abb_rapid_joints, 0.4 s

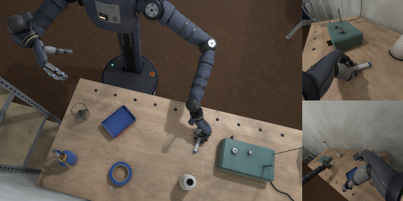R joints 65 30 -25 113 -102 80 -107, 496 -33 400, -17 82 -55, 98 21 0, 96, tips 15 -12 123, 21 106 124, 4 106 125, -13 107 122, -28 104 102. L joints 28 69 -40 81 26 -53 119, 580 606 15, 54 -8 -84, -14 -99 0, 5, tips 16 -32 125, 15 -61 126, 6 -43 74, -10 -40 66, -22 -39 59. Torso joints 732. Camera 850 396 1153, -35 -8 -93, -24 97 1
T_ROB_R: MoveAbsJ [64.6,29.9,-25.4,113.2,-102.4,80.4,-107.2], vmax, fine, tool0;
T_ROB_R: g_MoveTo 96.0;
T_ROB_R: Set_thumb [14.9,-12.0,123.1];
T_ROB_R: Set_index [21.1,105.6,124.2];
T_ROB_R: Set_middle [3.9,106.3,125.3];
T_ROB_R: Set_ring [-12.6,106.7,121.6];
T_ROB_R: Set_little [-28.2,104.3,102.2];
T_ROB_L: MoveAbsJ [28.1,68.8,-40.3,81.1,26.5,-52.6,119.3], vmax, fine, tool0;
T_ROB_L: g_MoveTo 5.2;
T_ROB_L: Set_thumb [15.8,-32.1,124.7];
T_ROB_L: Set_index [15.3,-61.4,126.0];
T_ROB_L: Set_middle [6.2,-43.2,73.7];
T_ROB_L: Set_ring [-9.9,-40.2,65.8];
T_ROB_L: Set_little [-21.5,-39.2,59.5];
Set_torso [731.9];

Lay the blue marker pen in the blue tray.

T_ROB_L: MoveAbsJ [28.4,69.5,-39.9,82.2,27.3,-53.6,118.7], vmax, fine, tool0;
T_ROB_L: g_MoveTo 0.0;
T_ROB_L: Set_thumb [16.8,-46.1,119.7];
T_ROB_L: Set_index [17.7,-48.0,120.8];
T_ROB_L: Set_middle [6.3,-43.4,68.6];
T_ROB_L: Set_ring [-9.9,-40.2,60.6];
T_ROB_L: Set_little [-20.5,-40.3,55.2];
